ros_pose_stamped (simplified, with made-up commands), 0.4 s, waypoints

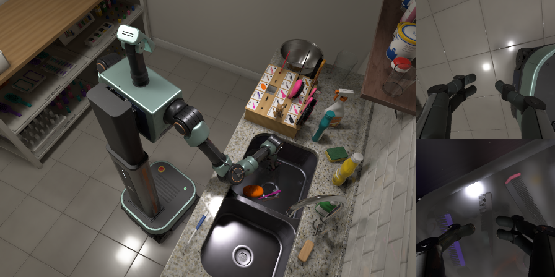R 411 -512 722, 0 0 -100, -11 -99 0, 32, tips 0 -25 130, 12 24 131, -12 24 131. L 132 352 386, 7 13 -99, -2 -99 -13, 32, tips 0 25 145, 12 -24 147, -12 -23 146. Base. Camera -447 -728 2193, 44 33 -84, 64 -77 4
right_pose: {position: {x: 0.4111, y: -0.5125, z: 0.7216}, orientation: {x: -0.998, y: 0.055, z: 0.000, w: 0.001}}
right_gripper: {position: 0.0318}
right_thumb: {thumb_x: 0.0000, thumb_y: -0.0250, thumb_z: 0.1299}
right_index: {index_x: 0.0115, index_y: 0.0240, index_z: 0.1309}
right_middle: {middle_x: -0.0115, middle_y: 0.0239, middle_z: 0.1308}
left_pose: {position: {x: 0.1316, y: 0.3520, z: 0.3858}, orientation: {x: -0.997, y: 0.015, z: -0.037, w: 0.067}}
left_gripper: {position: 0.0322}
left_thumb: {thumb_x: 0.0000, thumb_y: 0.0254, thumb_z: 0.1453}
left_index: {index_x: 0.0115, index_y: -0.0244, index_z: 0.1467}
left_middle: {middle_x: -0.0115, middle_y: -0.0233, middle_z: 0.1464}
base: {forward: 0.0000, left: 0.0000, turn_left: 0.000}

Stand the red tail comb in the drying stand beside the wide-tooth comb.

right_pose: {position: {x: 0.4115, y: -0.5121, z: 0.7043}, orientation: {x: -0.998, y: 0.055, z: 0.000, w: 0.001}}
right_thumb: {thumb_x: 0.0000, thumb_y: -0.0249, thumb_z: 0.1300}
right_index: {index_x: 0.0115, index_y: 0.0243, index_z: 0.1310}
right_middle: {middle_x: -0.0115, middle_y: 0.0238, middle_z: 0.1311}
left_pose: {position: {x: 0.1315, y: 0.3519, z: 0.3859}, orientation: {x: -0.997, y: 0.015, z: -0.037, w: 0.066}}
left_gripper: {position: 0.0324}
left_thumb: {thumb_x: 0.0000, thumb_y: 0.0255, thumb_z: 0.1453}
left_index: {index_x: 0.0115, index_y: -0.0239, index_z: 0.1467}
left_middle: {middle_x: -0.0115, middle_y: -0.0240, middle_z: 0.1461}
base: {forward: 0.0000, left: -0.0001, turn_left: 0.000}
